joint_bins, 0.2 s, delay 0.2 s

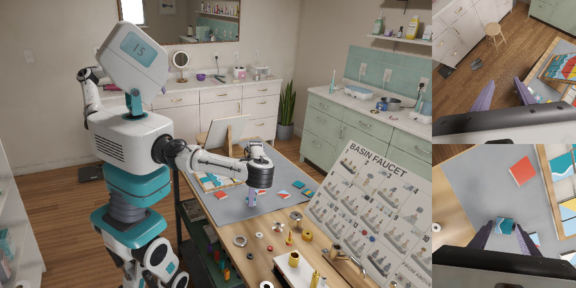R joints 113 84 -124 120 -94 79 97, 351 -394 28, 0 0 -100, 88 48 0, 64. L joints 137 55 -102 101 95 -96 57, 503 321 370, 48 13 -87, 26 -97 0, 55. Torso joints 374. Base. Camera -624 -900 850, 72 52 -45, 59 -81 1

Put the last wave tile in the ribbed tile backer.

128 128 128 128 128 128 128 78 128 128 128 128 128 128 128 110 128 128 128 128
